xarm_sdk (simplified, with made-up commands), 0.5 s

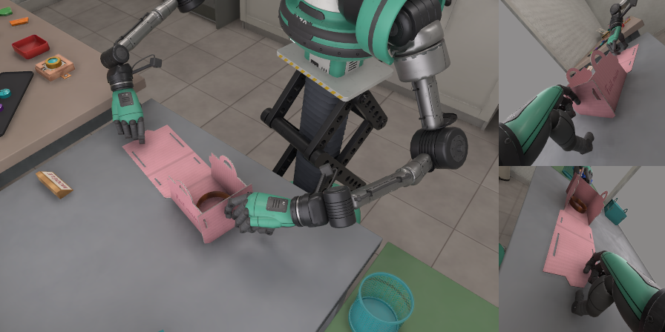R 510 -177 -3, 3 8 -100, 31 95 9, 22, tips 15 21 106, 17 73 108, 6 44 74, -10 41 66, -22 40 59. L 465 249 39, 31 -35 -88, -60 65 -47, 42, tips 15 -8 118, 14 -86 118, 6 -44 74, -10 -40 66, -22 -39 60. Base. Camera 754 658 762, -40 -55 -73, -80 60 0
right.set_servo_cartesian([509.6, -177.0, -2.7, 174.8, 0.3, 162.1])
right.set_gripper_position(195)
right.move_thumb(15.5, 21.3, 106.0)
right.move_index(16.8, 73.0, 107.5)
right.move_middle(6.0, 43.5, 74.1)
right.move_ring(-10.0, 40.7, 65.7)
right.move_little(-21.7, 39.5, 59.3)
left.set_servo_cartesian([464.6, 248.5, 39.4, -152.1, 0.0, -137.7])
left.set_gripper_position(370)
left.move_thumb(14.9, -7.8, 117.6)
left.move_index(14.5, -85.5, 118.4)
left.move_middle(6.1, -43.6, 74.2)
left.move_ring(-9.8, -40.2, 65.8)
left.move_little(-21.5, -39.1, 59.7)
base.move(0.0, 0.0, 0.0)

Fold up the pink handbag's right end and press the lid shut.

right.set_servo_cartesian([507.3, -162.6, -1.3, 174.6, 0.0, 162.1])
right.set_gripper_position(209)
right.move_thumb(16.1, 20.1, 108.2)
right.move_index(16.8, 73.3, 107.6)
right.move_ring(-10.0, 40.7, 65.8)
right.move_little(-21.5, 39.5, 59.4)
left.set_servo_cartesian([465.4, 245.2, 38.0, -152.2, -0.1, -137.7])
left.set_gripper_position(368)
left.move_thumb(14.8, -7.7, 117.6)
left.move_middle(6.1, -43.6, 75.0)
left.move_ring(-9.9, -40.3, 65.8)
left.move_little(-20.5, -39.1, 59.7)
base.move(0.1, 0.1, 0.0)
